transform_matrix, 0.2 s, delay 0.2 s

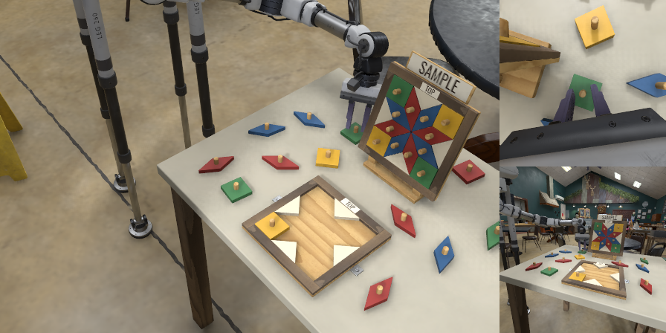R 715 390 834, 27 -27 -93, -70 -71 0, 30. Base. Camera 1708 -365 1921, -64 28 -71, 42 91 -2
matrix: 0.657 -0.704 0.270 0.715 -0.651 -0.711 -0.267 0.390 0.380 0.000 -0.925 0.834; gripper: 0.030
base: 0.000 0.000 0.000

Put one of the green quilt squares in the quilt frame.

matrix: 0.658 -0.703 0.270 0.714 -0.651 -0.711 -0.267 0.390 0.379 0.000 -0.925 0.834; gripper: 0.000
